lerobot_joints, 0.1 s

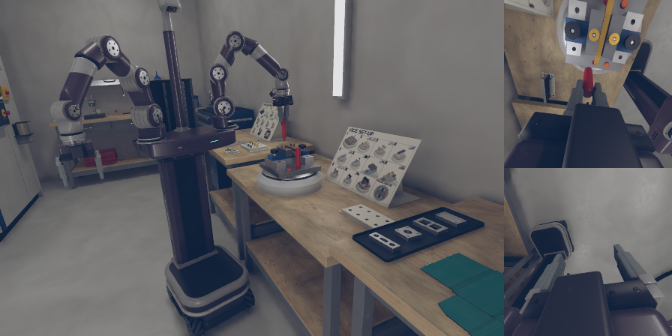R joints 54 13 26 103 0 38 -54, 268 -480 254, 0 0 -100, 0 -100 0, 94. L joints 63 -4 26 112 1 46 -76, 200 456 324, 1 1 -100, -23 -97 -1, 21. Torso joints 731. Base. Camera 1330 -496 537, -80 52 -30, 56 83 -6
{"right_j1.pos": 54.3, "right_j2.pos": 13.2, "right_j3.pos": 25.9, "right_j4.pos": 102.7, "right_j5.pos": -0.1, "right_j6.pos": 38.3, "right_j7.pos": -54.2, "right_grip.pos": 100, "left_j1.pos": 62.7, "left_j2.pos": -4.4, "left_j3.pos": 26.0, "left_j4.pos": 111.6, "left_j5.pos": 0.5, "left_j6.pos": 46.1, "left_j7.pos": -76.1, "left_grip.pos": 22, "t1.pos": 730.7, "forward.pos": 0.0, "left.pos": 0.0, "turn_left.pos": 0.0}

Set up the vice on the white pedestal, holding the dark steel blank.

{"right_j1.pos": 54.3, "right_j2.pos": 12.6, "right_j3.pos": 27.2, "right_j4.pos": 101.9, "right_j5.pos": 0.0, "right_j6.pos": 38.3, "right_j7.pos": -54.2, "right_grip.pos": 100, "left_j1.pos": 64.9, "left_j2.pos": -4.9, "left_j3.pos": 27.4, "left_j4.pos": 118.4, "left_j5.pos": 0.9, "left_j6.pos": 39.1, "left_j7.pos": -77.5, "left_grip.pos": 0, "t1.pos": 731.8, "forward.pos": 0.0, "left.pos": -0.1, "turn_left.pos": 0.0}
